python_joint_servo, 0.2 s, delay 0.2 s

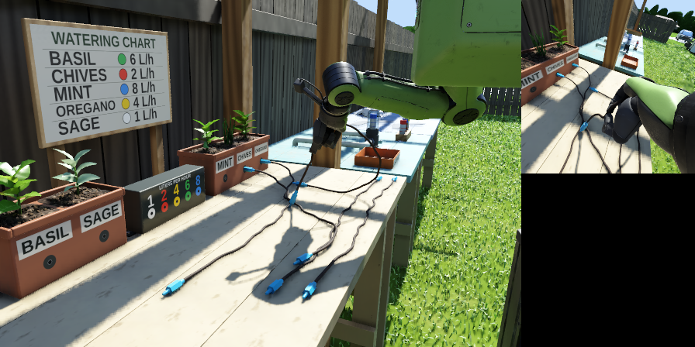R joints -23 48 139 -111 126, 317 -397 153, 35 -8 -94, -12 -99 3, 0, tips 17 39 106, 19 54 107, 6 45 63, -10 43 56. Torso joints 815. Base. Camera 157 574 370, 28 -92 -26, -96 -29 0
arm.servo_j([-0.408, 0.842, 2.433, -1.939, 2.196])
arm.gripper.move(0.000)
arm.move_thumb(0.017, 0.039, 0.106)
arm.move_index(0.019, 0.054, 0.107)
arm.move_middle(0.006, 0.045, 0.063)
arm.move_ring(-0.010, 0.043, 0.056)
torso.move(0.815)
base.move(0.000, 0.000, 0.000)

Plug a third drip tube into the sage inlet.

arm.servo_j([-0.425, 0.860, 2.422, -1.925, 2.209])
arm.move_thumb(0.019, 0.050, 0.099)
arm.move_index(0.021, 0.046, 0.103)
arm.move_middle(0.006, 0.044, 0.063)
